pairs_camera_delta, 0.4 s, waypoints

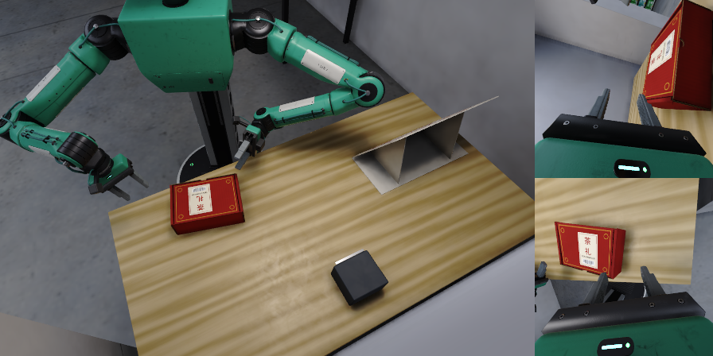R -404 37 950, 38 52 76, -82 57 2, 60. L -97 -57 1046, -43 76 -49, -5 52 86, 50. Base. Camera 1777, -3 -55 -83

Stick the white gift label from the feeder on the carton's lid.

done
